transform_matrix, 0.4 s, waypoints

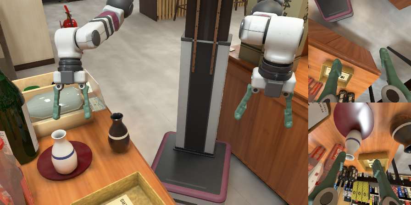R 511 -295 832, 47 16 -87, -32 95 0, 72. L 468 212 896, 0 0 -100, 0 100 0, 100. Camera 1073 118 1307, -80 -24 -55, -29 96 0
right matrix: -0.821 -0.320 0.474 0.511 -0.279 0.948 0.157 -0.295 -0.499 -0.004 -0.867 0.832; gripper: 0.072
left matrix: -1.000 0.000 -0.002 0.468 0.000 1.000 0.000 0.212 0.002 0.000 -1.000 0.896; gripper: 0.100

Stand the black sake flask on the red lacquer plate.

right matrix: -0.731 -0.533 0.426 0.405 -0.461 0.846 0.266 -0.210 -0.503 -0.002 -0.865 0.824
left matrix: -1.000 0.000 0.000 0.467 0.000 1.000 0.000 0.212 0.000 0.000 -1.000 0.896
